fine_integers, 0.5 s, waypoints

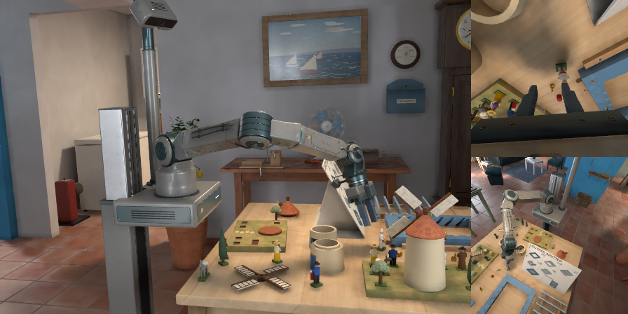R 731 -19 905, 30 -16 -94, 50 87 1, 41. Base. Camera 632 -1503 1347, -22 96 -15, 97 22 -4
73055,-1851,90466,7265,27088,-1142,4094,0,0,0

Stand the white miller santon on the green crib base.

76130,-58,90420,6537,26433,-1305,4094,1,0,0
